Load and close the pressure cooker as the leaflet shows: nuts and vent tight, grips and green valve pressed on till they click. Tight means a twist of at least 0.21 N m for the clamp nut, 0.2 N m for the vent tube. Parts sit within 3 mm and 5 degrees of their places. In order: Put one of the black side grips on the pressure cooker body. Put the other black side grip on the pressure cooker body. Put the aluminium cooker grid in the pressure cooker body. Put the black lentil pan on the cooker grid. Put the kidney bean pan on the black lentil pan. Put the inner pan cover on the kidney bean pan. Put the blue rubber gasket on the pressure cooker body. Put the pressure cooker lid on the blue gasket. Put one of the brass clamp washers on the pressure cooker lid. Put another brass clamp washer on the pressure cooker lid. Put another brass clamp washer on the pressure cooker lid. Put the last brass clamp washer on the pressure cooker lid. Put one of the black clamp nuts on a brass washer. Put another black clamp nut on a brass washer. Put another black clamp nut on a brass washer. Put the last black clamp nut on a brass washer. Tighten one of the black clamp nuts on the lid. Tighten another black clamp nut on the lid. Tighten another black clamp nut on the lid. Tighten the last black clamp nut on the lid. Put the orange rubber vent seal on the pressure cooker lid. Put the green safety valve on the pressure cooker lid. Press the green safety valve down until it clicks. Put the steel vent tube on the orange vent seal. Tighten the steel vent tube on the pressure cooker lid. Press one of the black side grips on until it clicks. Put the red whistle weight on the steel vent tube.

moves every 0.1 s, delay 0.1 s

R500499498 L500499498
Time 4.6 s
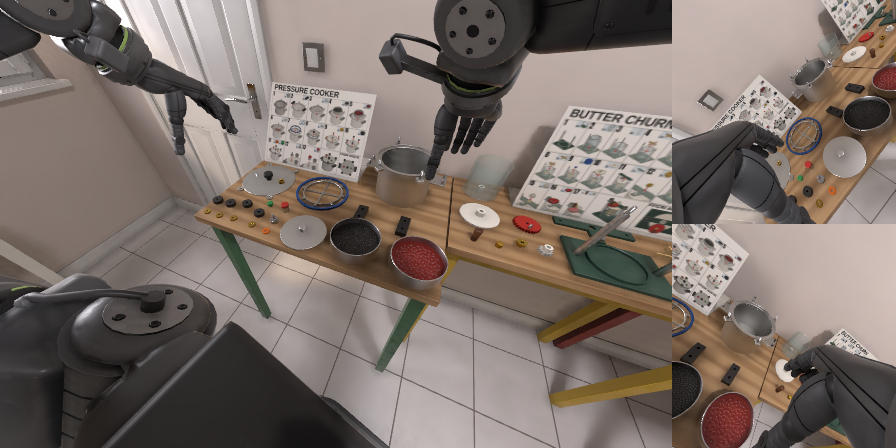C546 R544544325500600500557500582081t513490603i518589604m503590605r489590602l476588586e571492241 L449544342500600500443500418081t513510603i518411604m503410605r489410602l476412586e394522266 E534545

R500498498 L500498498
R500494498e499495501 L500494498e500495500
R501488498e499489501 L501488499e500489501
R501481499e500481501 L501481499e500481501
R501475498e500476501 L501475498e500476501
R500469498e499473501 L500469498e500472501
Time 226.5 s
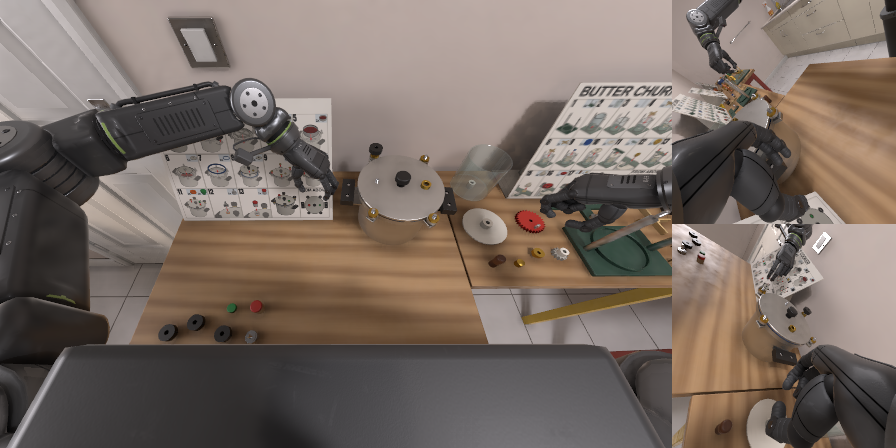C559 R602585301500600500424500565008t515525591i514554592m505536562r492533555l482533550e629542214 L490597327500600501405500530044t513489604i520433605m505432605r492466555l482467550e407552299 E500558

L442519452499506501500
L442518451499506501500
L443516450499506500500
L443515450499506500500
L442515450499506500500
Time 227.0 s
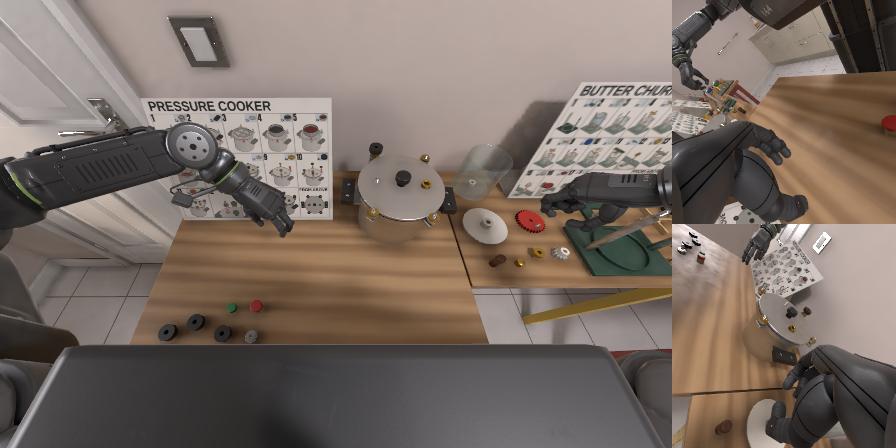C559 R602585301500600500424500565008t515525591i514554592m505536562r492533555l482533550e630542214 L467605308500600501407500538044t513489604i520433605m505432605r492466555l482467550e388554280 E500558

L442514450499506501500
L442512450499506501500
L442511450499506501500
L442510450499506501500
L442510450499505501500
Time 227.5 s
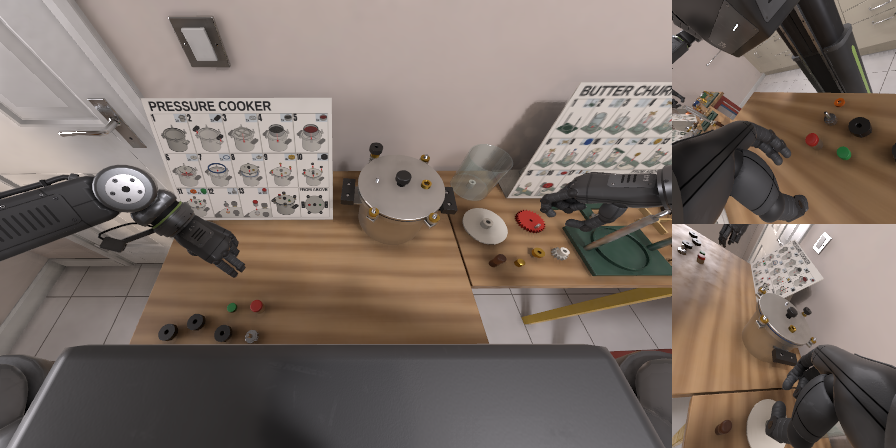C559 R602585301500600500424500565008t515525591i514554592m505536562r492533555l482533550e630543214 L444610289500600501410500545044t513489604i520433605m505432605r492466555l482467550e376554252 E500558

L442511450499505501500
L443512449499504500500
L448515452499504500500e507475440
L455518457e509472458
L464521467e507474476
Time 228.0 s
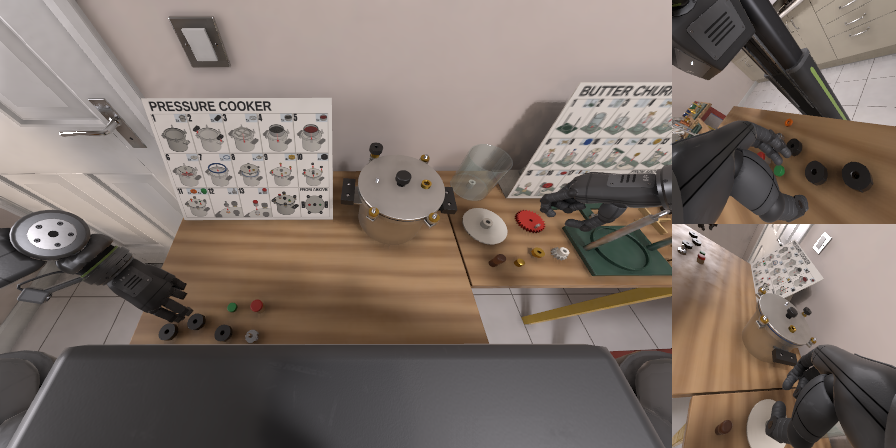C559 R602585301500600500424500565008t515525591i514554592m505536562r492533555l482533550e630543215 L423615271501600501413501550044t513489604i520433605m505432605r492466555l482467550e375547224 E500558

L474524477
L484521487500501502500
L492514493
hold
hold
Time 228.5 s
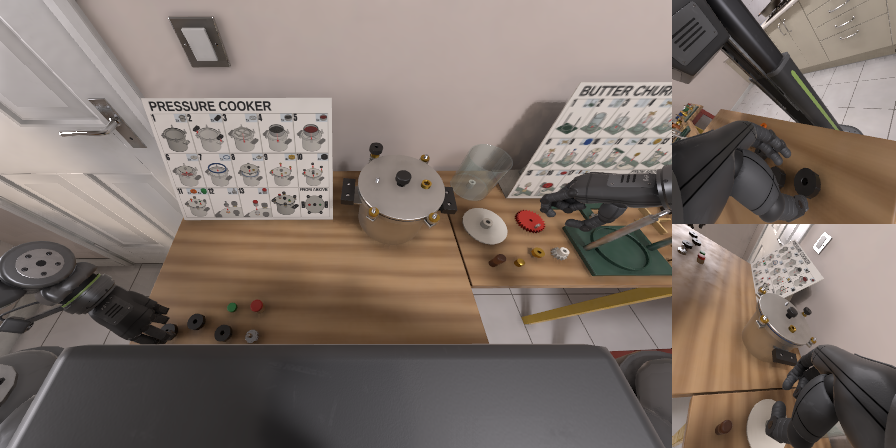C559 R602585301500600500424500565008t515525591i514554592m505536562r492533555l482533550e630543215 L414622263500600500414500551044t513489604i520433605m505432605r492466555l482467550e376540218 E500558

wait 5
L501500500
hold
hold
hold
L501507500500500499500
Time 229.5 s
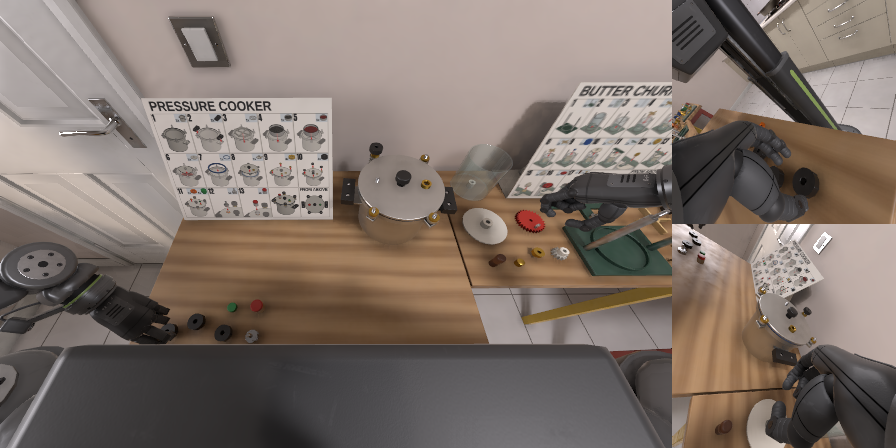C559 R602585301500600500424500565008t515525591i514554592m505536562r492533555l482533550e630543215 L414623263500600500414499551044t513489604i520433605m505432605r492466555l482467550e376541218 E500558

L501514500
L501520500
L501521500
L500517499
L500513499
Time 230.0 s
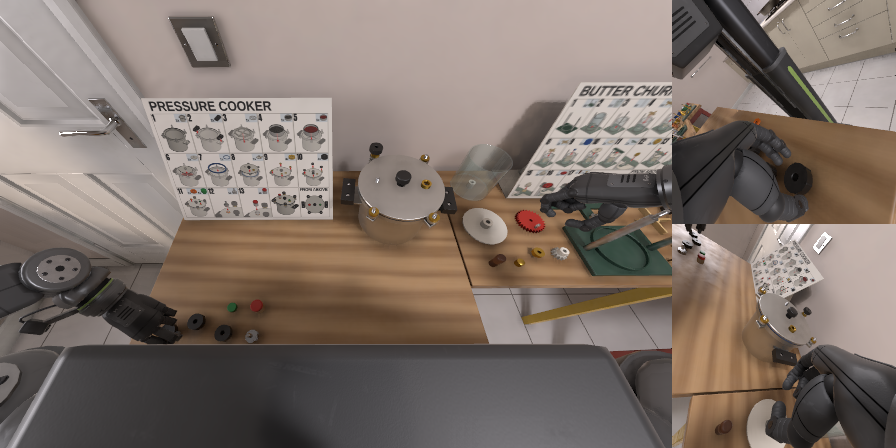C559 R602585301500600500424500565008t515525591i514554592m505536562r492533555l482533550e630543215 L415629263501600500414501551044t513489604i520433605m505432605r492466555l482467550e375542221 E500558

hold
hold
hold
Lt500497500i500503500m500502500
Lt500491500i500508500m500508500
Lt500488500i500512500m500512500
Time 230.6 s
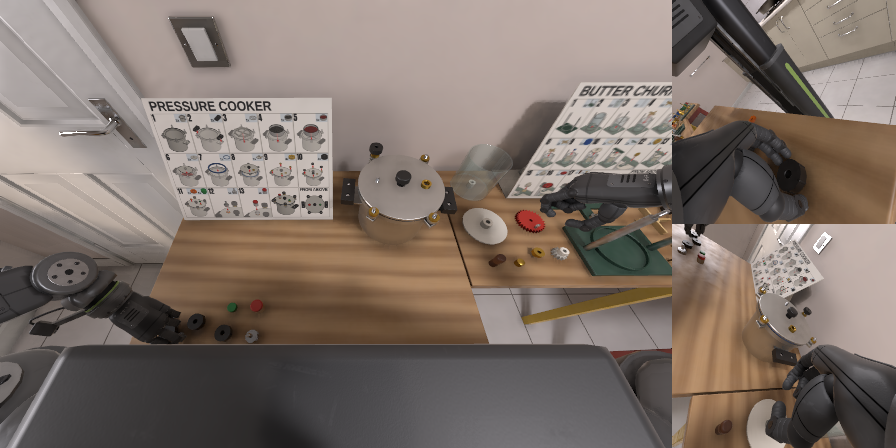C559 R602585301500600500424500565008t515525591i514554592m505536562r492533555l482533550e630543215 L415631263500600500414500551041t513487604i520434605m505434605r492466555l482467550e375543223 E500558

Lt500499500i500501500m500501500
Lt500495499i499502499m500501499r500500499l500500499
Lt501489498i499504499m500502499r500500498l500500498
Lt501485497i499508499m500507499
Lr500500498l501500498
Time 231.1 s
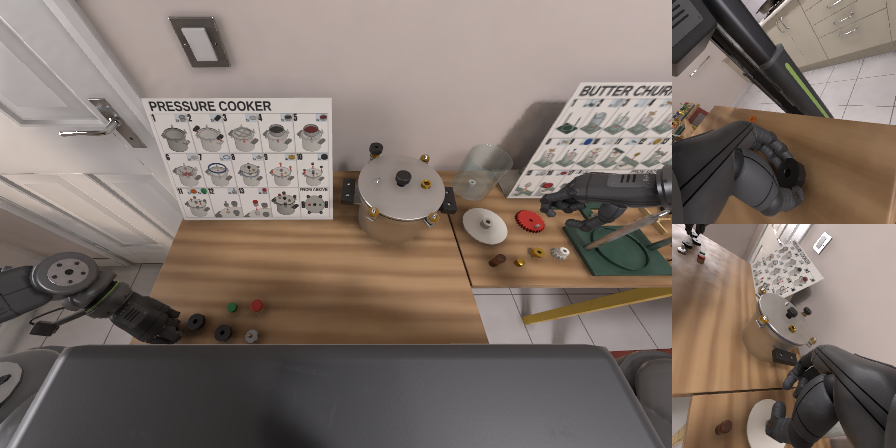C559 R602585301500600500424500565008t515525591i514554592m505536562r492533555l482533550e630543215 L415631263500600500414500551027t513479604i520440605m505440605r492466554l482467549e375543223 E500558

Li499510498m500507498r500500498l501500498
Lt501487497r500500498
Lt501491498i499507498m500504498r500500498l500500498
Li499506499m500504499r500500498l500500498
Lm500503499r500500498
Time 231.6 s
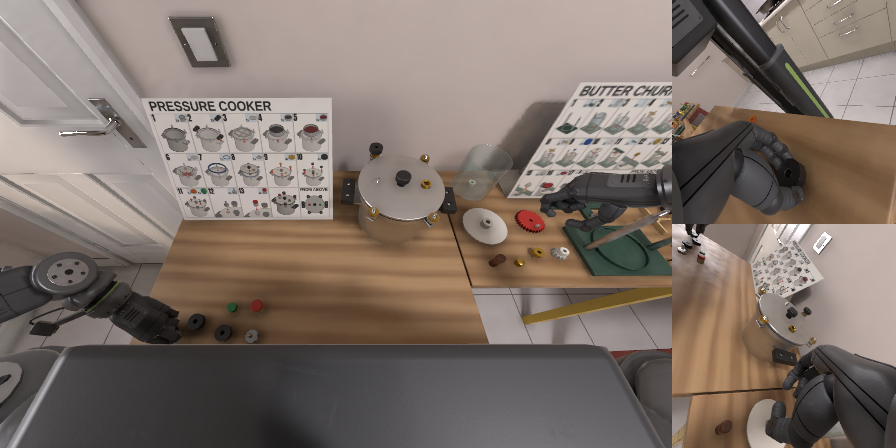C559 R602585301500600500424500565008t515525591i514554592m505536562r492533555l482533550e630543215 L415631263500600500414500551026t512479604i520441605m505441605r492466551l483467546e375543223 E500558

L501494500r500500498l500499498
L502484502
L506472507500499500500
L513463515500498500500r499499499l500499499
L522459524500497500500
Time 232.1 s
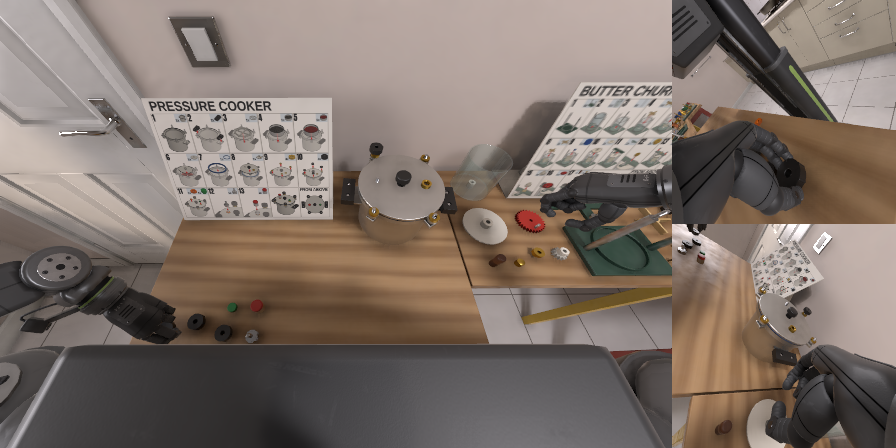C559 R602585301500600500424500565008t515525591i514554592m505536562r492533555l482533550e630543215 L416626264500600500414500550026t512479604i520440606m505441605r492466549l482466544e375542222 E500558

L531457534500495500500t501488497i499508498m500505499
L538459541500494500500t501487497r500499499
L543461545500492499500t501486496m500506498l500499500
L548464545500491499500i499508498r500499499
L552467543500490499500r500499499
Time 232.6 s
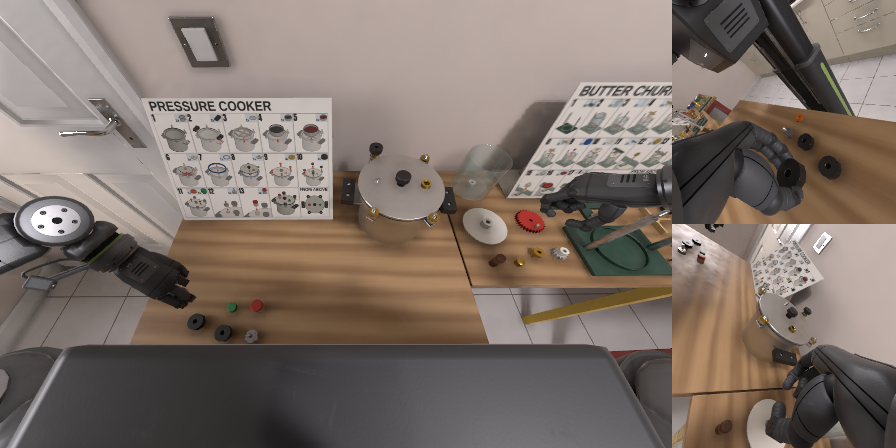C559 R602585301500600500424500565008t515525591i514554592m505536562r492533555l482533550e630543215 L429610279500600500410500544026t512479604i520441605m505442605r492465547l482465543e374545229 E500558

L555468540500490499500
L558470537500489499500
L561471533500489499500e511513564
L564472530501488499500e517512565
L567474525501488499500e520507565
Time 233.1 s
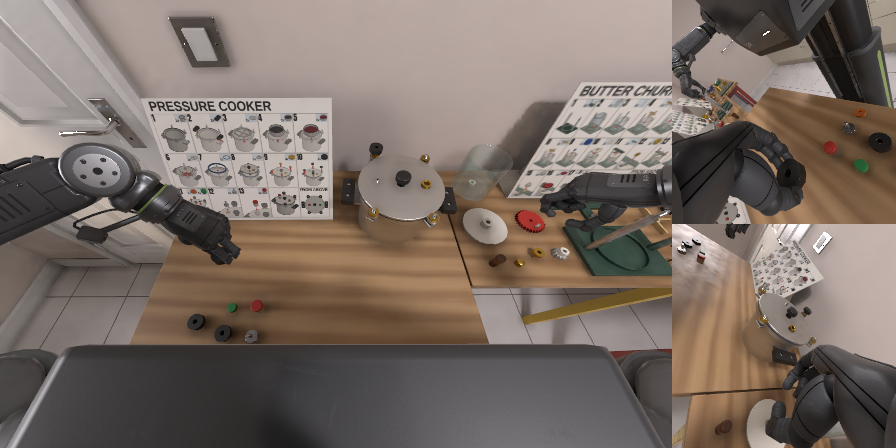C559 R602585301500600500424500565008t515525591i514554592m505536562r492533555l482533550e630543215 L451598294500600499405500531026t512479604i520441605m505442605r492464547l482465543e375553251 E500558

L569476520501487499500
L571478515501487499500
L572478512501487499500
L573481510501487499500
L573483509500488499500
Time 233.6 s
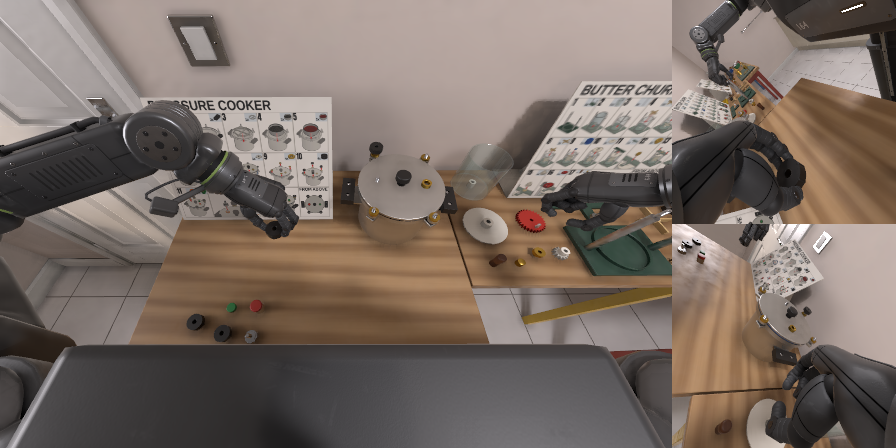C559 R602584301500600500424500565008t515525591i514554592m505536562r492533555l482533550e630542214 L478588301499600500401499514026t512479604i520441605m505442605r492464547l482465543e386555277 E500558

L574485508500488499500
L574486508500488499500
L575487508501488499500e565485547
L574489509501488499500e567485541
L574491509501489499500e569484534
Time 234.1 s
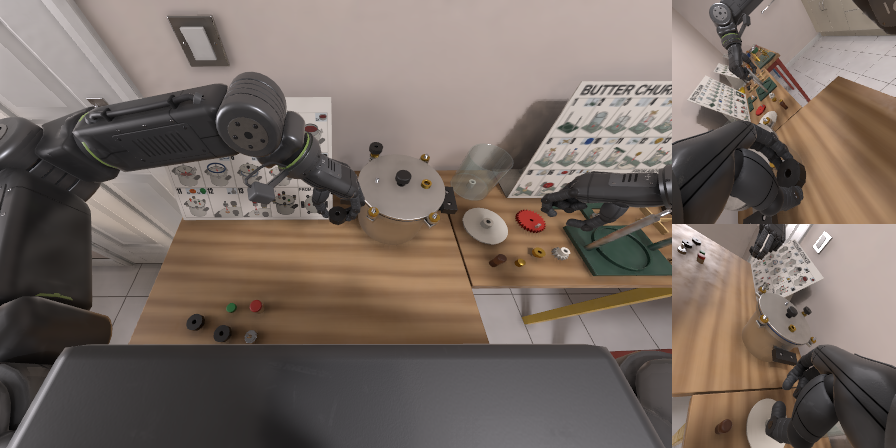C559 R602584301500600500424500565008t515525591i514554592m505536562r492533555l482533550e629543214 L507583305499600499400499498026t512479604i520441605m505442605r492464547l482465543e409552300 E500558

L574494510501490498500
L574497511501491498500
L574500512501491499500
L569505512501492499500
L562511511502494499500
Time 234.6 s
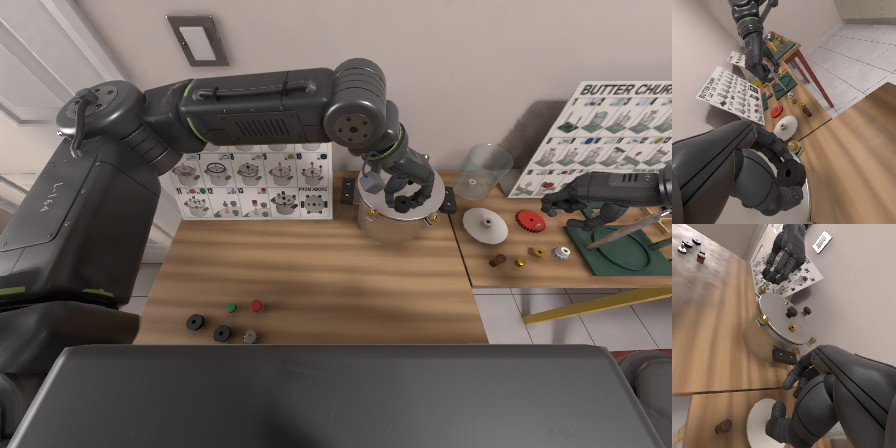C559 R602584301500600500424500565008t515525591i514554592m505536562r492533555l482533550e629542214 L536581310499600499401499485026t512479604i520441605m505442605r492464547l482465543e436547311 E500558

L550517509502496499500
L536522506
L522520503
hold
hold
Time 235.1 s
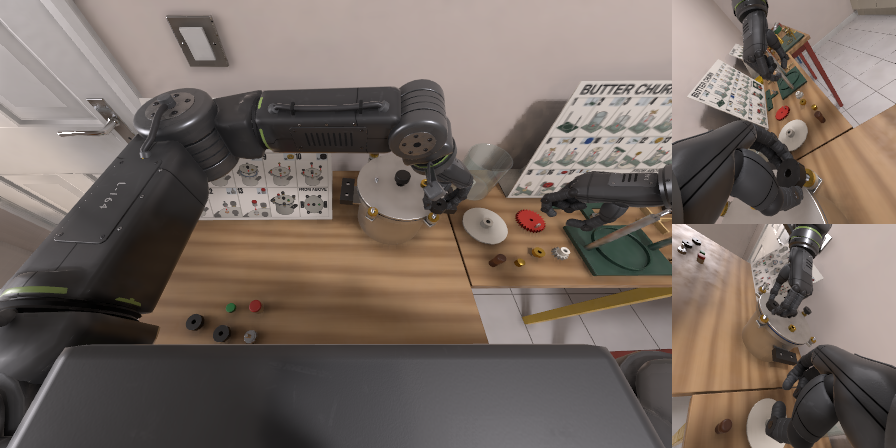C559 R602584301500600500424500565008t515525591i514554592m505536562r492533555l482533550e629542214 L553588313499600500402499480026t512479604i520441605m505442605r492464547l482465543e455550312 E500558

Lt502491498i500506499m500503499
hold
hold
hold
hold
hold
